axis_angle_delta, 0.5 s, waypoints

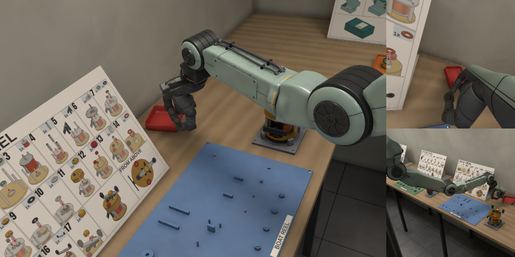R 825 164 50, -14 -1 -99, 99 8 -14, 12, tips 23 35 129, 24 76 131, 8 54 76, -13 52 67. Base. Camera 86 474 635, 73 -33 -60, -47 -88 -8

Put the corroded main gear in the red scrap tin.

position: 0.0 0.0 0.0; gripper: 0.0; thumb: 0.0 0.5 -0.2; index: 0.1 -0.5 -0.2; middle: 0.0 0.0 0.0; ring: 0.0 0.0 0.0
base: 10.1 0.0 0.0
